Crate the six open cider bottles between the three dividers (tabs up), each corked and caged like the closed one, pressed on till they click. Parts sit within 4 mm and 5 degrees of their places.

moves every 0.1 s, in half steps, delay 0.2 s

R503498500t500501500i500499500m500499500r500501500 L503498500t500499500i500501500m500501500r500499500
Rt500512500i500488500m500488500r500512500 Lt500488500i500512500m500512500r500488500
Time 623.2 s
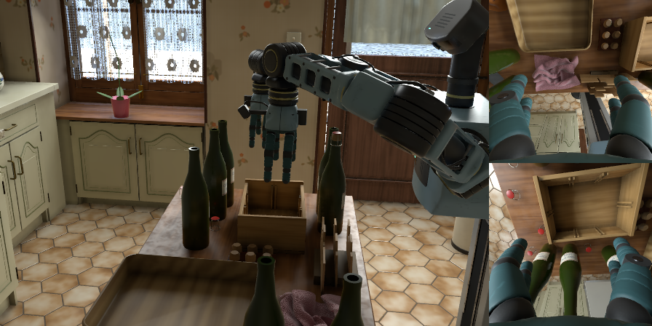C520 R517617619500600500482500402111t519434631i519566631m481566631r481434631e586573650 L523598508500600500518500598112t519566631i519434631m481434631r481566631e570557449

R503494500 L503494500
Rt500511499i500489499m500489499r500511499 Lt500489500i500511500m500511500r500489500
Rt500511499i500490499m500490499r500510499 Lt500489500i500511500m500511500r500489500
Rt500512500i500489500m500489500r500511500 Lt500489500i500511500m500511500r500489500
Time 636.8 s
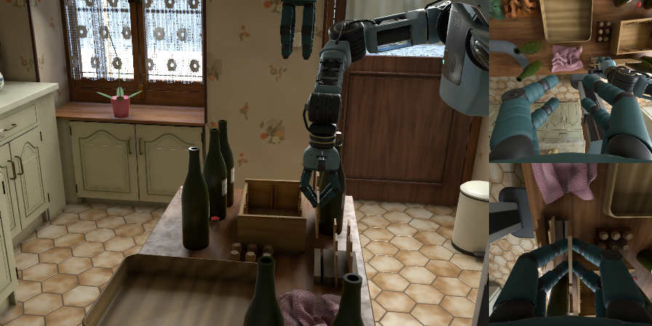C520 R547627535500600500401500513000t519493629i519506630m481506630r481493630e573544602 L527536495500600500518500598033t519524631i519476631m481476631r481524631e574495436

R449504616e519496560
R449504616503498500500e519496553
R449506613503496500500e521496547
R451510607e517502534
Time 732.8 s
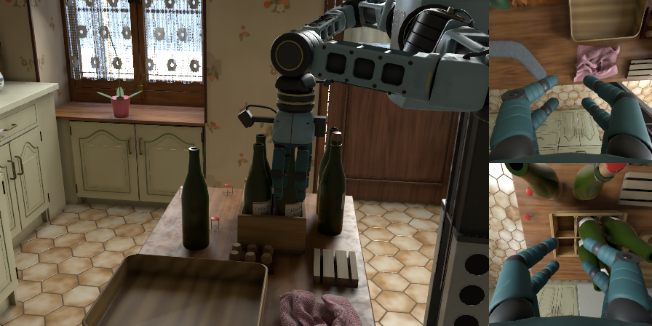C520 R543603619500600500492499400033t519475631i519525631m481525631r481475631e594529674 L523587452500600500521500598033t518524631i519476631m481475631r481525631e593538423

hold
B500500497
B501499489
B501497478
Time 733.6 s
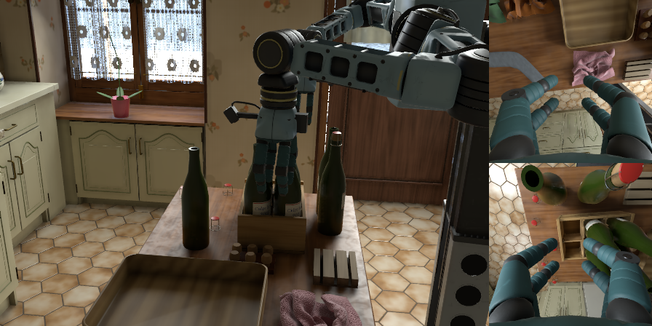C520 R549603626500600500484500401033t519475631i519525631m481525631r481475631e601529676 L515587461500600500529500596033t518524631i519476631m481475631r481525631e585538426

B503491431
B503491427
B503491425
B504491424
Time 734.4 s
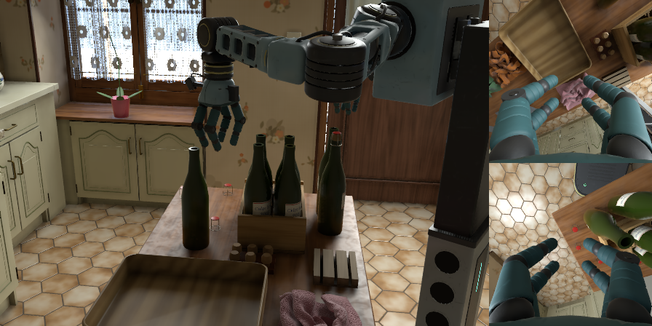C520 R588603656500600500444500417033t519475631i519525631m481525631r481475631e656529679 L489587520500600500566500575033t518524631i519476631m481475631r481525631e539538457

B502493448
B501495458
B501496469
B501498481
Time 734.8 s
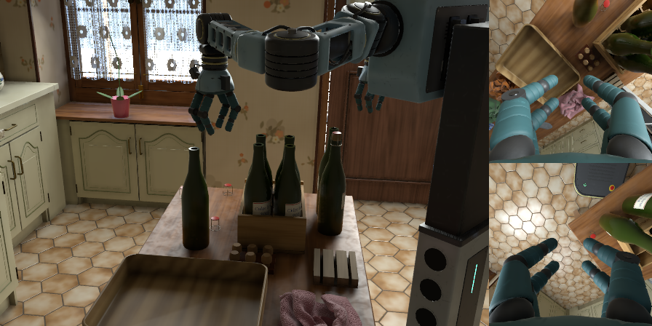C520 R608603662500600500431500428033t519475631i519525631m481525631r481475631e680529674 L487587547500600500578500562033t518524631i519476631m481475631r481525631e524538477

B501499492
hold
hold
hold
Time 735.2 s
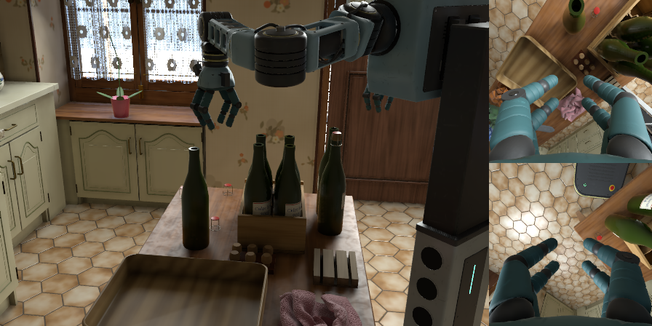C520 R614603664500600500427500431033t519475631i519525631m481525631r481475631e688529670 L487587554500600500581500558033t518524631i519476631m481475631r481525631e519538485

hold
hold
R523492509 L495508514
R545486520 L485520528
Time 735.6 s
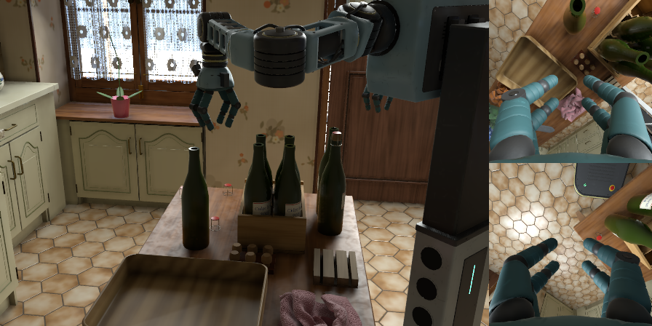C520 R613603663500600500427500431033t519475631i519525631m481525631r481475631e687529671 L487587554500600500581500558033t518524631i519476631m481475631r481525631e519538485

R572476534 L475534549
R592470543 L467542563
R604466550 L462548574
R612464553 L459552579
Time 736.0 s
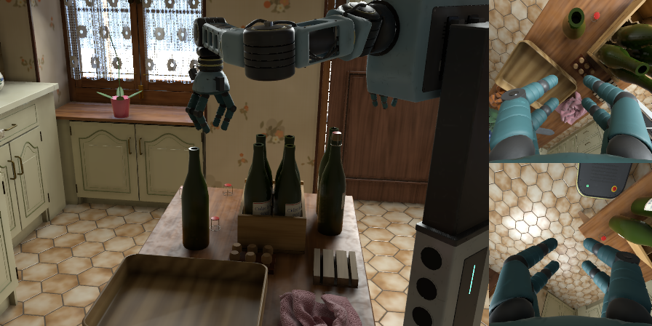C520 R621600668499600500427500431033t519475631i519525631m481525631r481475631e695530666 L483591560501600500581500558033t518524631i519476631m481475631r481525631e515536488

R614464554 L459552574
R612464553 L462548567
R607464549e543526430 L469536554
R601466545 L478526541
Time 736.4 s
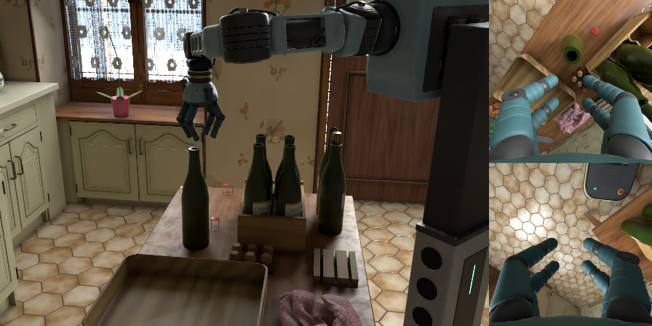C520 R641593678499600500427499431033t519475631i519525631m481525631r481475631e711533651 L476601573501600499581500558033t518524631i519476631m481475631r481525631e504532502

R584472538 L488516523
R565480526 L496506509
R538488515
hold
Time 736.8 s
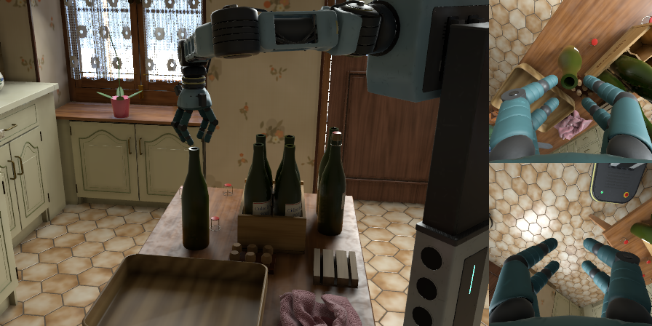C520 R657588686499600500427499431033t519475631i519525631m481525631r481475631e718538639 L472605580501600499581500558033t518524631i519476631m481475631r481525631e499531511

hold
hold
hold
hold
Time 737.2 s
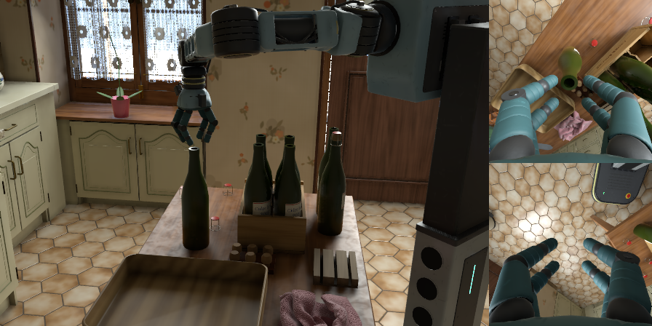C520 R661587687499600500427499431033t519475631i519525631m481525631r481475631e719538637 L472605580500600500581500558033t518524631i519476631m481475631r481525631e499531511

hold
R500500500 L501498496
hold
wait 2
L501500498
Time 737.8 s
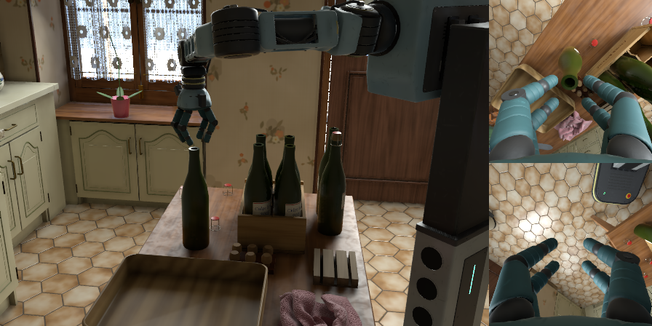C520 R660587687500600500427500431033t519475631i519525631m481525631r481475631e719538637 L472605580500600500581500558033t518524631i519476631m481475631r481525631e499531511

hold
L500512500
L500534500
L500560500e490504520
L500580500e490506527
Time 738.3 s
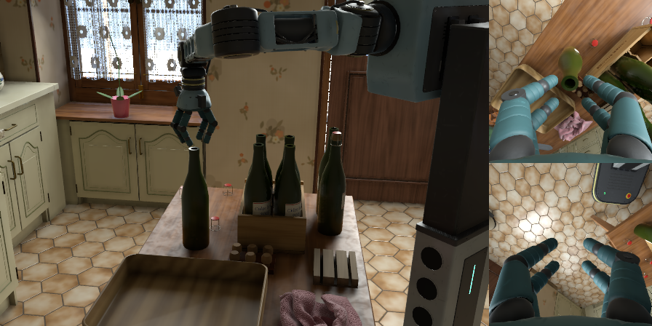C520 R660587687500600500427500431033t519475631i519525631m481525631r481475631e719538638 L471607580500600500581500559033t518524631i519476631m481475631r481525631e499531511

L498584499e489506529
L501572498
L502552497
R502498497 L502534497
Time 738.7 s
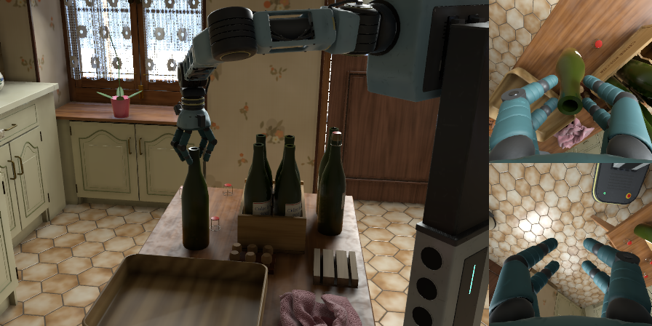C520 R660587688500600500427500431033t519475631i519525631m481525631r481475631e719538638 L471622580501600499581500558033t518524631i519476631m481475631r481525631e497532517

L501520498
L501510498
hold
hold
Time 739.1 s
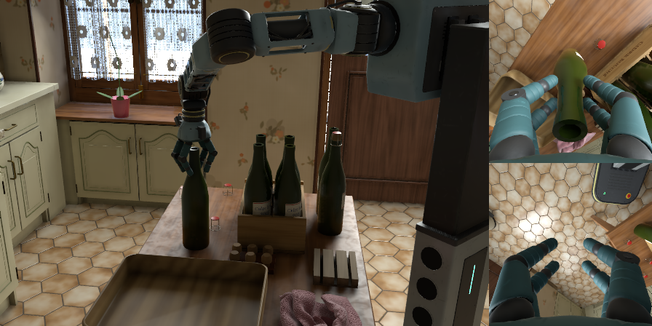C520 R660587687500600500427500431033t519475631i519525631m481525631r481475631e719538637 L471627580500600500581500558033t518524631i519476631m481475631r481525631e496533519

Lt500496500i500505500m500504500r500494499
Lr500494499
Lt500496500i500505500m500504500r500495500
Lt500496500i500505500m500504500r500496500
Lt500496500i500505500m500504500r500496500
